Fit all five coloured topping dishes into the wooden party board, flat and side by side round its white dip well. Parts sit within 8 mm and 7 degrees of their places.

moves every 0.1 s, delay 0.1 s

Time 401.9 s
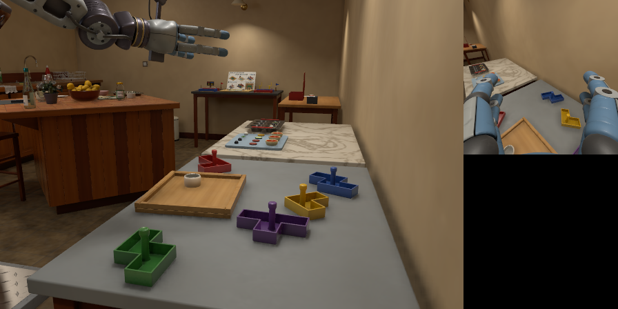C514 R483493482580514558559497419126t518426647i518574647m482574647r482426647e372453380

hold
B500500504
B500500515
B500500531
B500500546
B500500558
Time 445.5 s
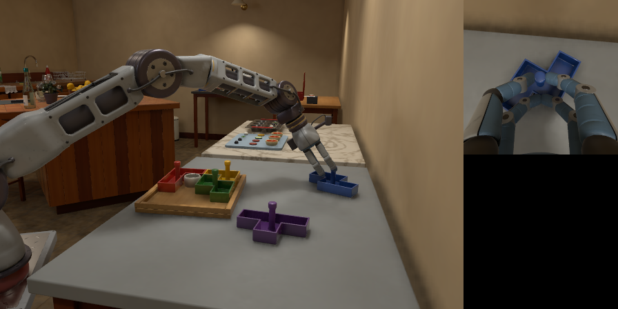C514 R568578520556582495491500400012t519485645i518513645m482506642r482495642e454508472

R500483500
hold
hold
hold
R498493499500499499500
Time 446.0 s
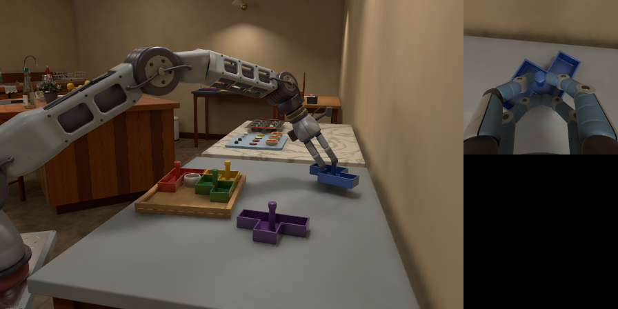C514 R568572520556582495491500400012t519485645i518513645m482506642r482495642e454507472

R495485498500497499500
R485475495500492500500
R475472491500487500500
R466473487500483500500
R463481486500481500500
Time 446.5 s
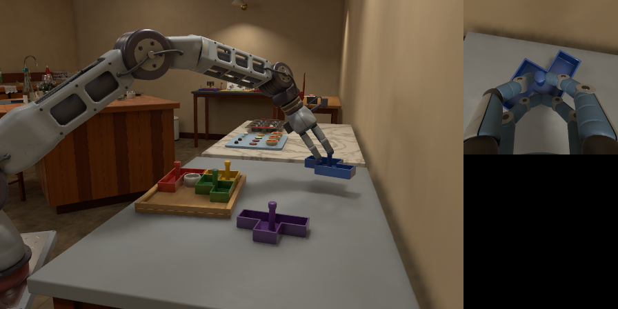C514 R563564518557582501501500400012t519485645i518513645m482506642r482495642e448495467

R463486486500480501500
R463489486500480501500
R464492486500480500500
R463493487500480500500
R464494487499480500500
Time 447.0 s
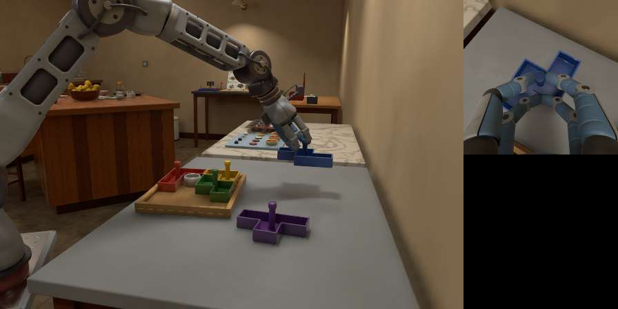C514 R544557511554582520535500406012t519485645i518513645m482506642r482495642e432475454

R465495487499480501500
R465496487500480501500
R465496487500480501500
R465497488500480500500
R466498488500479500500
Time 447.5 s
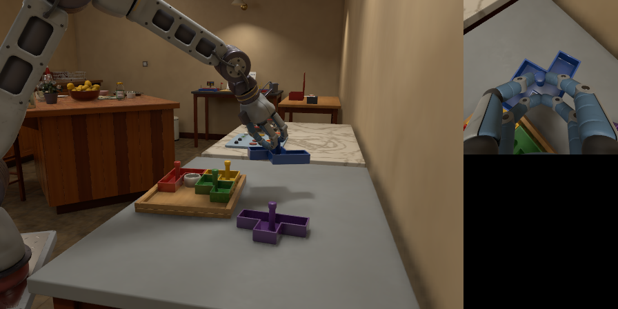C514 R525554504543582537565500424012t519485645i518513645m482506642r482495642e420465443

R466498488500479500500
R466498488499480501500
R466499488499480501500
R466500488500480500500
R466500488500480500500
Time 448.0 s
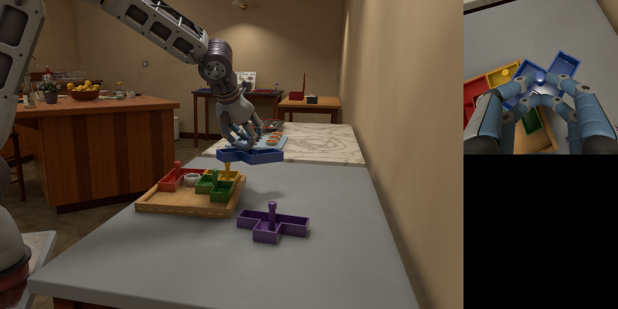C514 R505554498526582550589500455012t519485645i518513645m482506642r482495642e409459435

R466500489500479501500
R467500489500479501500
R467500490500480500500
R466500490500480500500
R467501490499480501500
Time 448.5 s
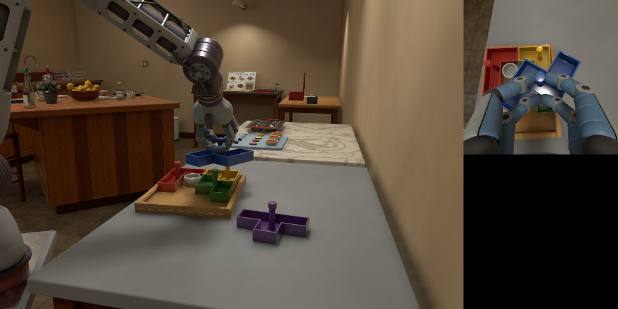C514 R489554493508582556599500486012t519485645i518513645m482506642r482495642e404457432

R467502490499480501500
R467504491500480500500
R467509491500480500500
R468513492500481501500
R472519493500483501500
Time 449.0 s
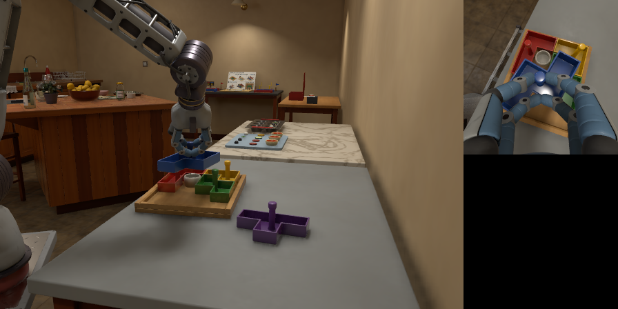C514 R469557487487582555597499525012t519485645i518513645m482506642r482495642e400456430

R478522494500487501500
R488521497500492500500
R495515499
R499508500
hold
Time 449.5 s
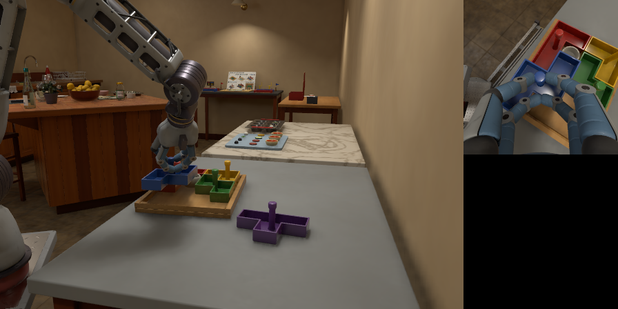C514 R462566485478582552592500540012t519485645i518513645m482506642r482495642e403457431

hold
hold
hold
R502500501
R503501501
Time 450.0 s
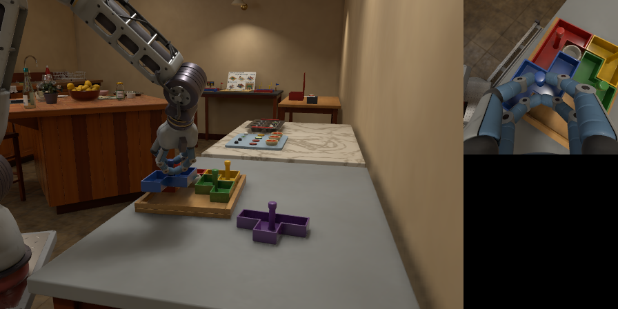C514 R461566485478582552592500540012t519485645i518513645m482506642r482495642e403457431

R502502501
R500503500
R500504500i500476488
R500505500
R500506500
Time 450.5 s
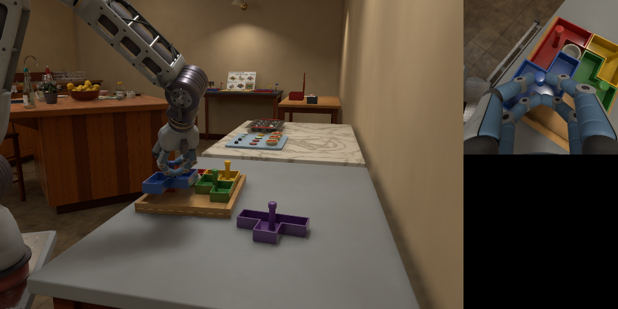C514 R462568486478582552592500540012t519485645i518513645m482506642r482495642e405457431

R499506500
R500505500
R500505500
R500506500
R500506500
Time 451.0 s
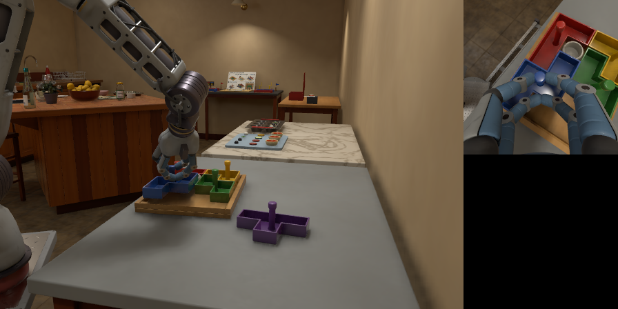C514 R462571486478582552592500540012t519485645i518513645m482506642r482495642e407458432

R500505500
R500505500
R500505500
R500506500
R500506499
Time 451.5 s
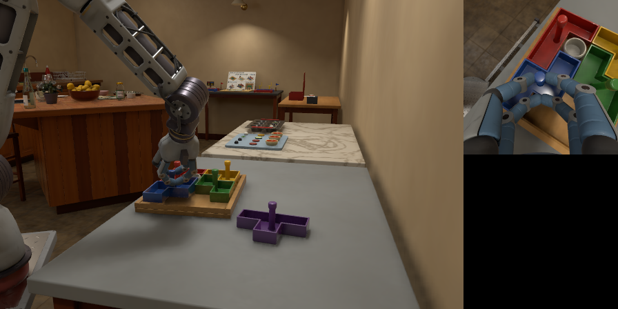C514 R462574486478582552592500540012t519485645i518513645m482506642r482495642e409459433

R500505499
R500505500
R500499500
hold
hold
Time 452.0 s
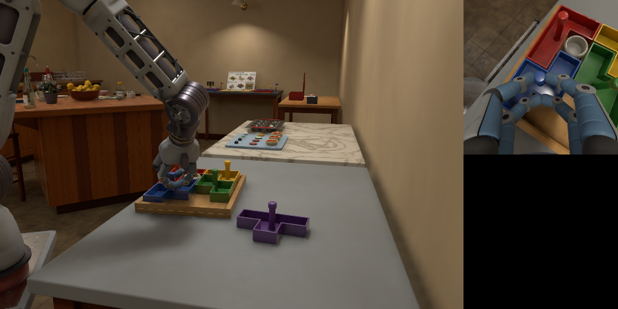C514 R462575486478582552592500540012t519485645i518513645m482506642r482495642e410459433

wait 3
R500501500t500508497i500488495m500493497r500507497
Rt500499500i500499500m500499500r500501500
Ri500501500m500501500r500499500
R500501500
Rt500500499i500501500m500501500
Rt500499500m500501500r500499500
Rt500495500i500505500m500505500r500495500
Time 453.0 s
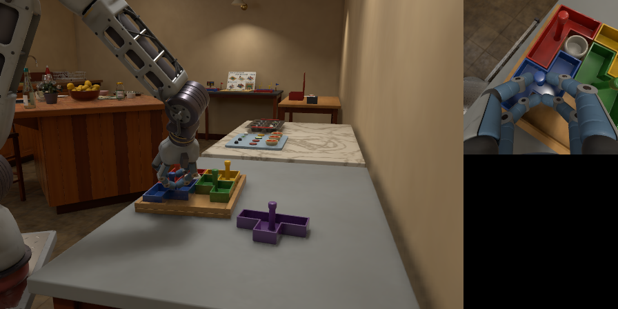C514 R462576486478582552592500540017t519483645i518515646m482508643r482493643e410459433

Rt500491501i500509500m500512502r500488502
Rt500493501i500508501m500513503r500486503
Rt500497501m500511503r500489503
R501497500t500499500i500503501m500508502r500492502
R502491499500499500500i500502500m500505501r500495501
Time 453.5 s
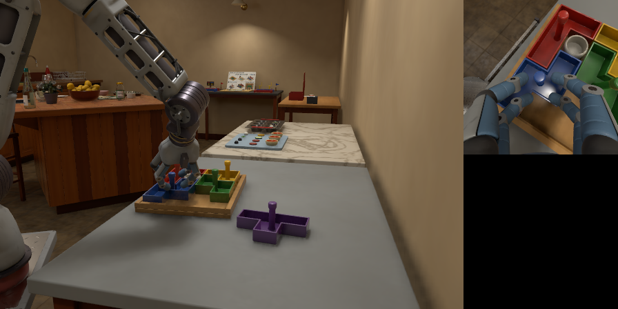C514 R462575486478582552592500540033t519475646i518524647m482522646r482478646e410459433

R508485494499497500500i500502500
R520481486497494499500
R533484478496490498500m500501500r500499500
R541491473495487497500
R544497471494486497500
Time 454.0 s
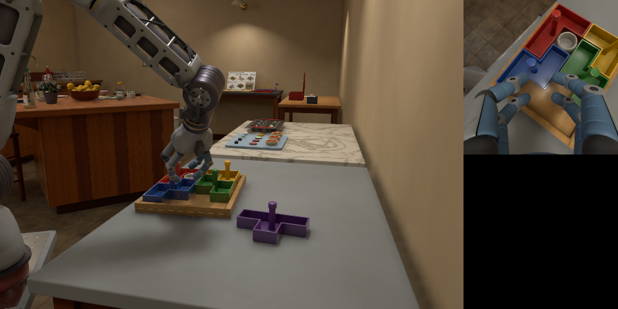C514 R472568479474585546587500549035t519474646i518526647m482525646r482475646e411459432

R544499470494486497500
R544499470495486496500
R545499470495486496500
R545498471495486495500
R545499470495486495500
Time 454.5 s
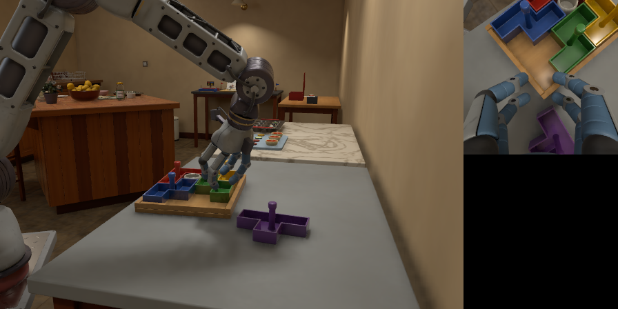C514 R495568463470590531572500570036t519474646i518526647m482525646r482475646e428467431

R544499470495486495500
R544500471496486495500
R541499473496487495500
R536499476497488495500
R528499481497491496500
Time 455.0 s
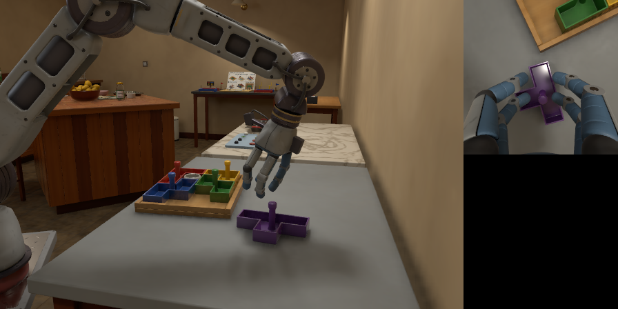C514 R519567447472595516551500586036t519474646i518526647m482525646r482475646e446480428

R519499487498494497500
R511500493
R504500497500498499500
R501501500500499500500
hold
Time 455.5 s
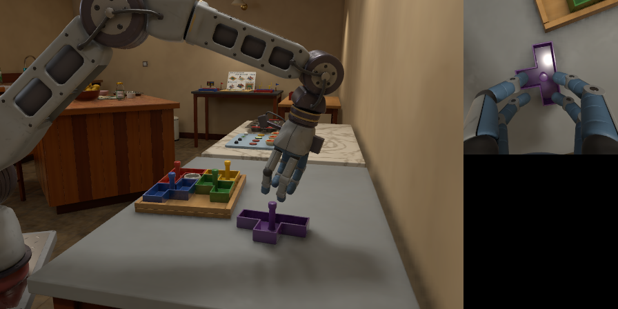C514 R524567443474596513545500589036t519474646i518526647m482525646r482475646e449483428

hold
R502501502
R505504504t500501500i500498500m500499500r500501500
R505510503i500497500m500498500r500502500
R502516501t500506499i500490498m500491498r500509498
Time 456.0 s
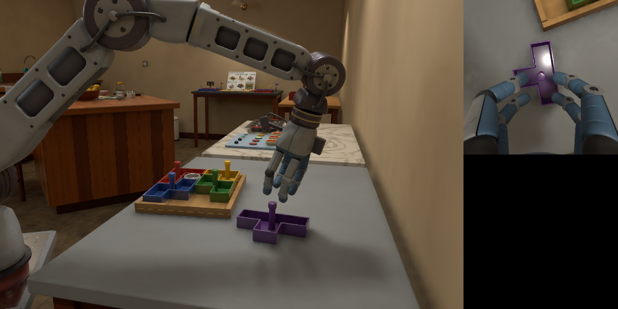C514 R526568445474596513545500589034t519475646i518525646m482525646r482475646e450484428

R500521500t500502500i500498500m500498500r500502500
R500522500t500503501i500497501m500497501r500503501
R500518500t500503501i500499501m500498501r500502501
R500513500
R500507500t500505499i500492498m500493498r500507498
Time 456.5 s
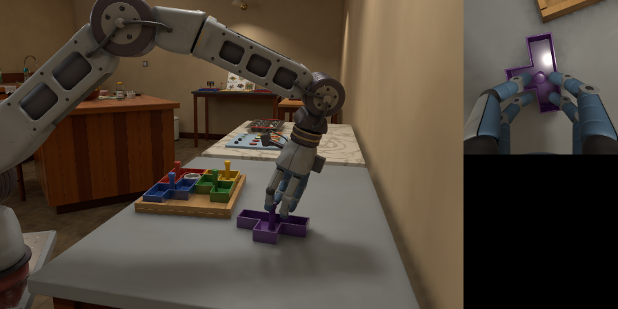C514 R526578445474596513545500589024t519480647i518520647m482520646r482480646e453487428

Rt500501500i500499500m500499500r500501500
hold
Rt500501500i500500501m500501501r500499501
hold
Rt500507498i500490497m500490497r500510497
Rt500514495i500481492m500481492r500519492
Rt500518492i500475487m500476488r500524488
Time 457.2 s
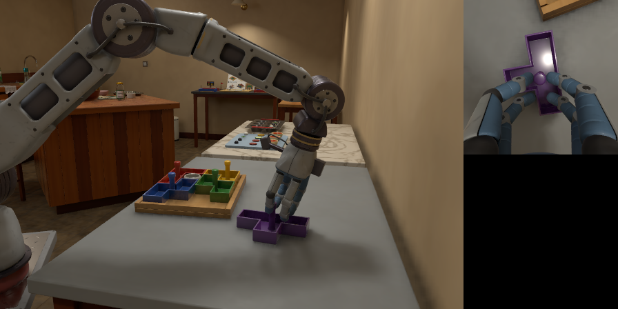C514 R526579445474596513545500589015t519484646i518515646m482513645r482488645e453487428

Rt500516493i500478489m500485492r500515492
Rt500517493i500476489m500486494r500514494
Ri500475488
Rt500517492m500485493r500515493
R500496500
R500491500
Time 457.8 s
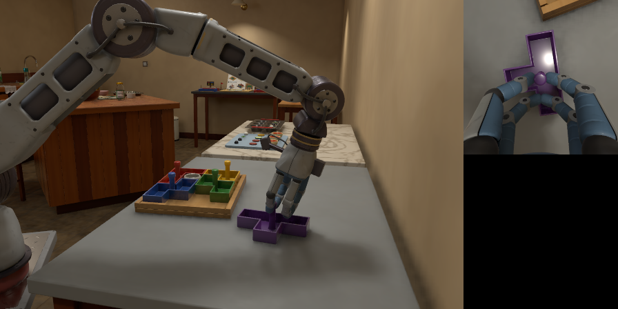C514 R526579445474596513545500589012t519486646i518514646m482505643r482495643e453487428

R500483500
R500479500
R500484500
hold
hold
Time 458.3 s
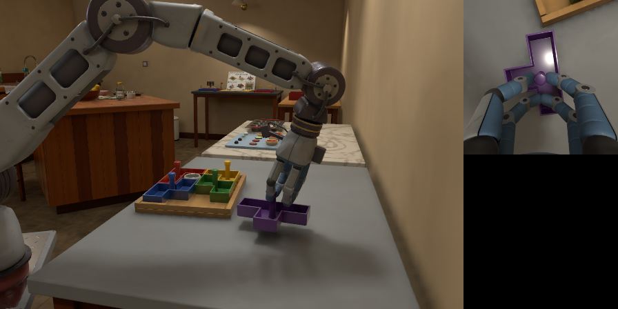C514 R526572445474596513545500589012t519486646i518514646m482505643r482495643e452485428

hold
R498496501500503500500
R496493501500506500500
R493491502500510500500
R491493503500514500500
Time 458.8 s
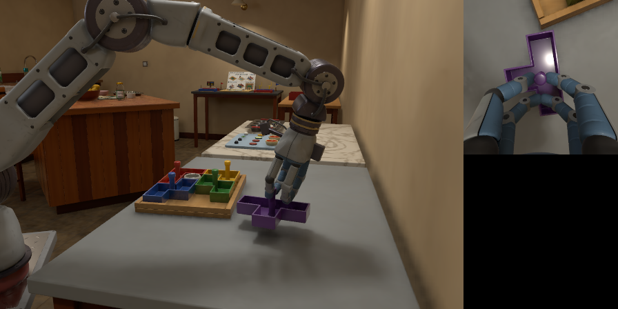C514 R525570445475596514550500586012t519486646i518514646m482505643r482495643e449483428

R489493504500518500500
R488495504500519500500
R487496504501520500500
R487497504501520500500
R487497504500520500500
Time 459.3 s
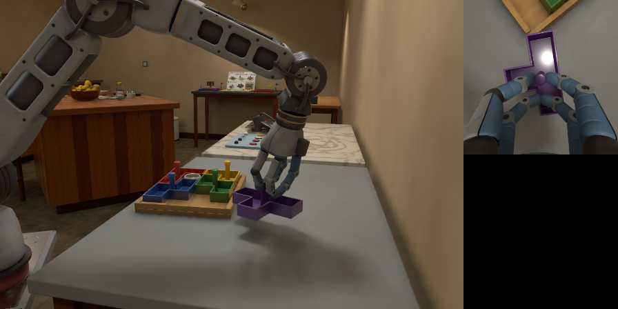C514 R520568447480596521573500569012t519486646i518514646m482505643r482495643e443477427

R487497505500519500500
R487497505500519500500
R487498505501519500500
R486498505501519500500
R486498505500520501500
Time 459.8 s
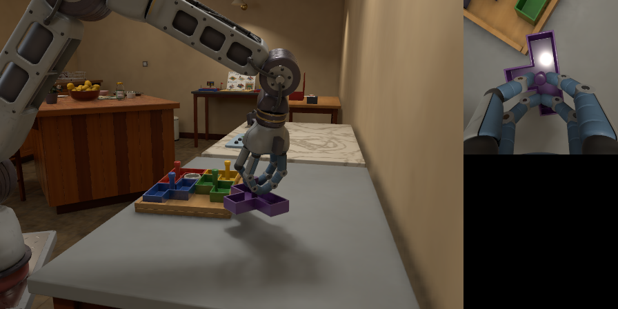C514 R513567450490596528593500536012t519486646i518514646m482505643r482495643e431469426

R486498506500520501500
R486499507500519500500
R486498507500519500500
R487498507500519500500
R487499507501519500500
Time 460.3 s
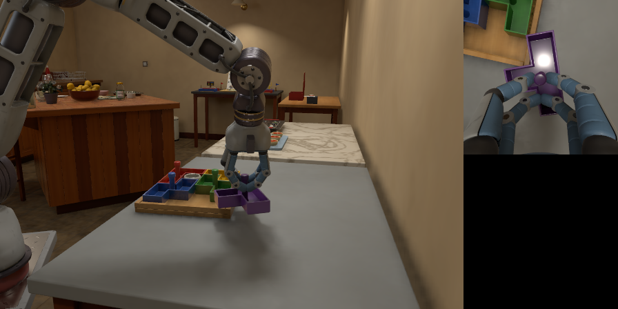C514 R506567453498596529600500505012t519486646i518514646m482505643r482495643e423464427

R486499507501519500500
R486499508500520500500
R486498508500520500500
R486499508500519500500
R487499508500519500500
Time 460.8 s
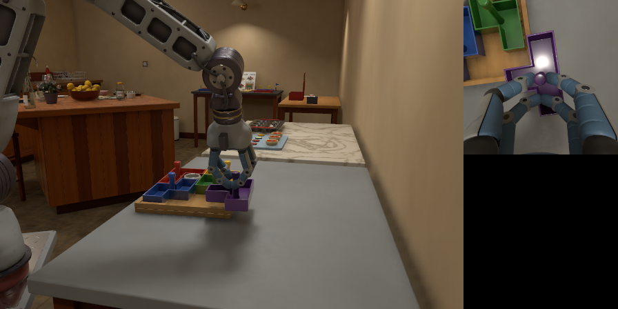C514 R500566457508596528596500470012t519486646i518514646m482505643r482495643e413460427

R487499509500519500500
R487499509500520500500
R486499509500519500500
R487500510500519500500
R487499510501519499500
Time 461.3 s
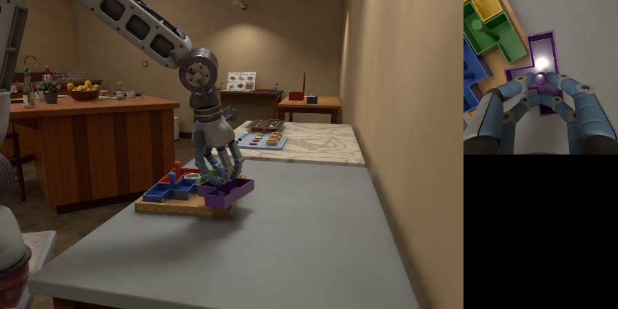C514 R493566461517596523580500440012t519486646i518514646m482505643r482495643e403457429

R488499510501520500500
R487499510500520500500
R488500510500520500500
R488499510500520500500
R489499510500520500500
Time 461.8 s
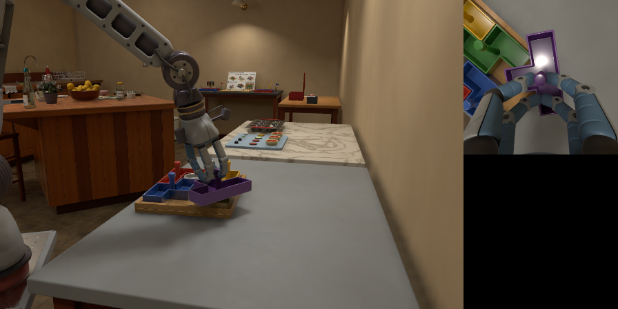C514 R487566466525596516554500416012t519486646i518514646m482505643r482495643e396455430

R488499511500519500500
R488499511501519500500
R489499511501520500500
R490500510500520500500
R490500510500520500500
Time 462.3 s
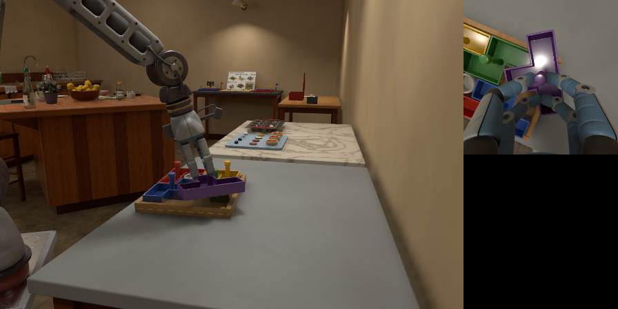C514 R481566471529596507522500403012t519486646i518514646m482505643r482495643e392454431

R490500511500520500500
R490499511500520500500
R490499511501519500500
R492499509501517500500
R493499508500514500500
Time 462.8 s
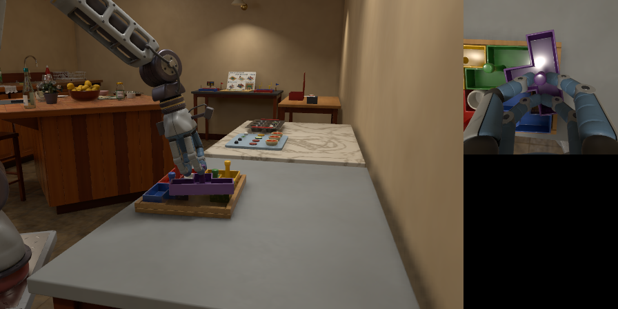C514 R475566476529596496485501401012t519486646i518514646m482505643r482495643e392454434

R496499506500510500500
R497499504500507500500
R499500501
hold
hold
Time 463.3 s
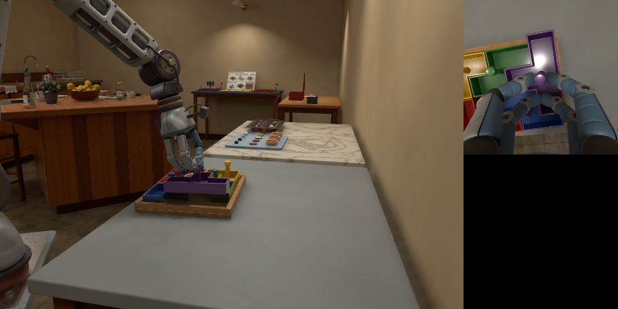C514 R473566478528596492471500404012t519486646i518514646m482505643r482495643e392455435

R499500500501500500500
R498500499502500501500
R498500499502500501500
R499501499
R500502500
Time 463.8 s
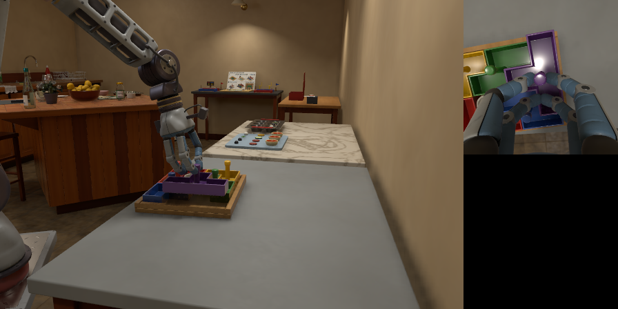C514 R473566478527596494471502404012t519486646i518514646m482505643r482495643e392455435

R500504500
R500505500
R500506500
R500506500
R500505500
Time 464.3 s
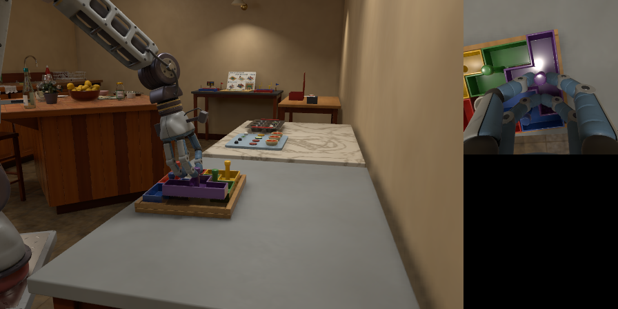C514 R473569478527596494471502404012t519486646i518514646m482505643r482495643e393455436

R499505500
R499505500
R500506500
R500505500
R500505500
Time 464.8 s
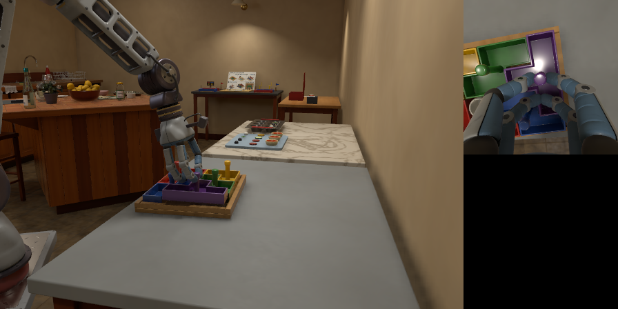C514 R473572478527596494471502404012t519486646i518514646m482505643r482495643e394455437

R500505500
R500506500
R500506500
R500505500
R500505500
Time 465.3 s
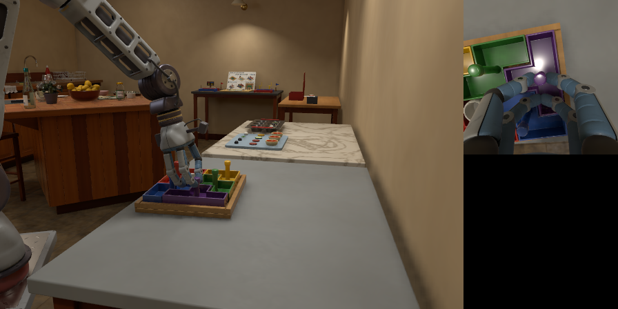C514 R473575478527596494471502404012t519486646i518514646m482505643r482495643e396456438

R500505500
R500499500t499518492i501476489
hold
hold
hold
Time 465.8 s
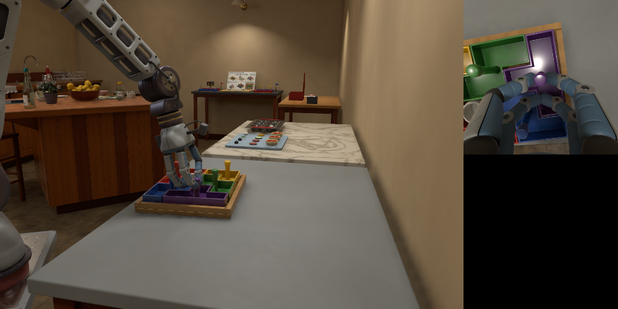C514 R473576478527596494471502404011t518487646i518514646m482505643r482495643e396456438

hold
hold
R500500500t500513494i500480492m500488494r500512494
R500501500t500505498i500492497m500495498r500505498
Rt500499500i500499500m500501500r500499500
Ri500501500
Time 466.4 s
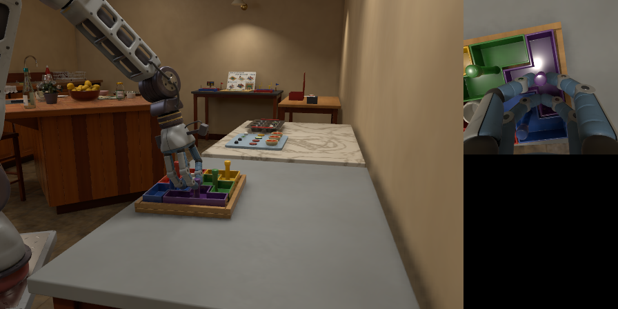C514 R473576478527596494471502404012t518486646i518514646m482506643r482494643e397456438

hold
Rt500500499i500501500m500501500r500499500
Rt500498500i500502500m500502500r500498500
R500499500t500493500i500507499m500509501r500491501
R500494500t500489501i500510500m500515503r500485503
R499486500t500498501i500501501m500508503r500492503
R499474499t500499500i500502500m500507502r500493502
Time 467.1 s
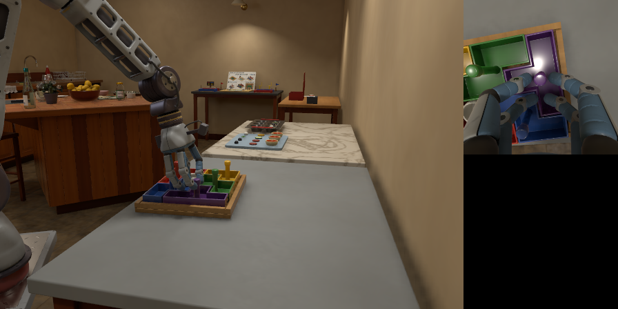C514 R473575478527596494471502404027t518478646i518521646m482515644r482485644e396456438

R499464499500499500500t500497500i500503500m500507501r500493501
R497458498499498500500t500492500i500508500m500510501r500490501
R494456497499497500500t500490500i500511500m500512500r500488500
R490456494499495501500t500489500i500512500m500512500r500488500
R487459491499492501500t500489500i500512500m500512500r500488500
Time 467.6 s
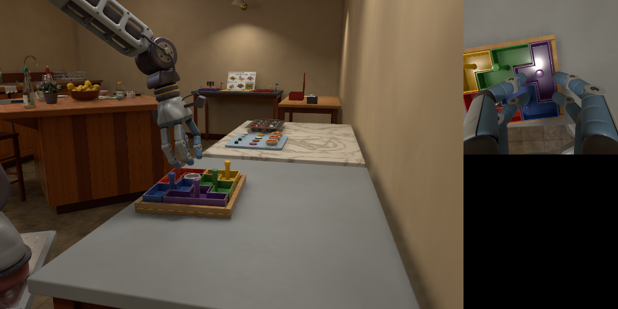C514 R471557477528596494474502404043t518470647i518529647m482528647r482472647e386454431

R484470490499490500500t500490500i500511500m500511500r500489500
R483481490499490500500i500507500
R487492492500492500500
R492497495500495501500
R496500497
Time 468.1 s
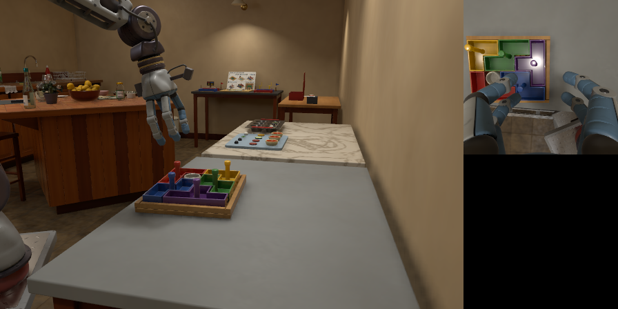C514 R464543473528596497489501401069t518457647i518542647m482542647r482458647e374453422

hold
hold
hold
hold
hold
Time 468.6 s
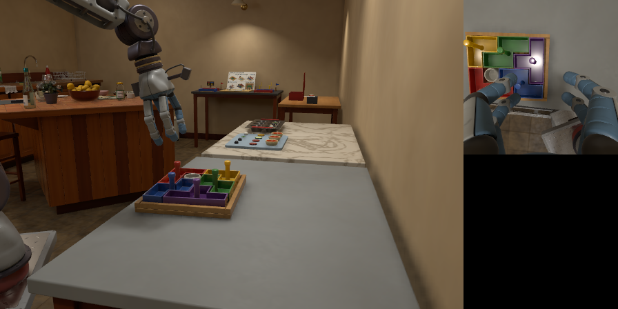C514 R463543472527596498491500400070t518457647i518542647m482543647r482458647e373453421

hold
hold
hold
hold
hold
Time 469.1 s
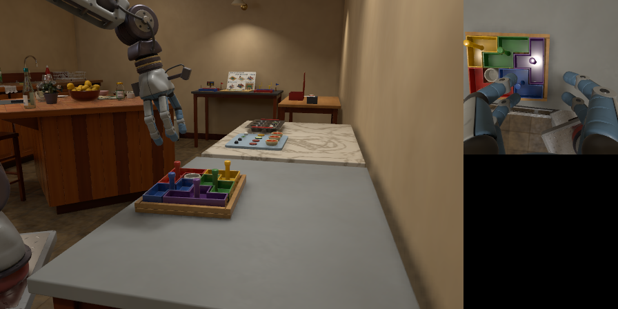C514 R463543472527596498491500400070t518457647i518542647m482543647r482458647e373453421

done
